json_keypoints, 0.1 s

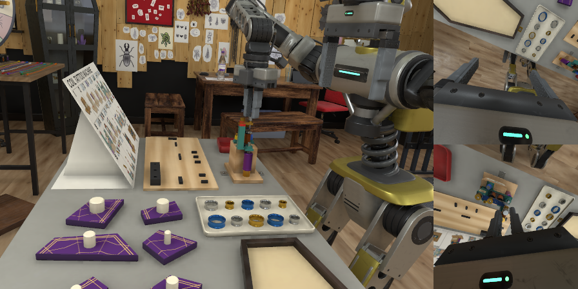R 311 -116 189, 0 1 -100, -38 92 1, 18. L 328 251 320, 0 0 -100, 0 -100 0, 110. Base. Camera 728 706 383, -35 -89 -30, -94 35 7
{"right": {"points": [311.3, -117.3, 309.2, 318.1, -133.3, 189.0, 303.7, -98.6, 189.4]}, "left": {"points": [328.3, 251.2, 439.6, 328.5, 186.2, 319.6, 328.5, 316.2, 319.6]}, "base": [0.0, 0.0, 0.000]}

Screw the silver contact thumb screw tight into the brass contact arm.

{"right": {"points": [310.5, -116.6, 309.1, 324.9, -127.9, 189.0, 296.2, -103.8, 189.2]}, "left": {"points": [328.2, 251.5, 439.2, 328.3, 186.6, 319.2, 328.3, 316.6, 319.2]}, "base": [-0.1, 0.0, 0.000]}
